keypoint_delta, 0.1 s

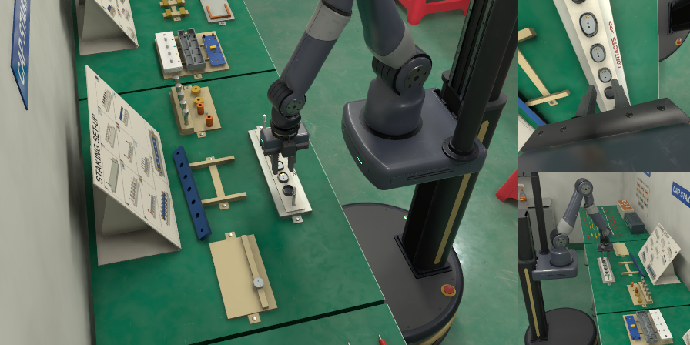R 60 1057 1070, -1 100 0, 97 1 25, 30. Base. Camera 1925, 0 71 71, 100 0 0

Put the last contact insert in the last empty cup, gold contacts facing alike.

R494473468500501501500500501 B500500500
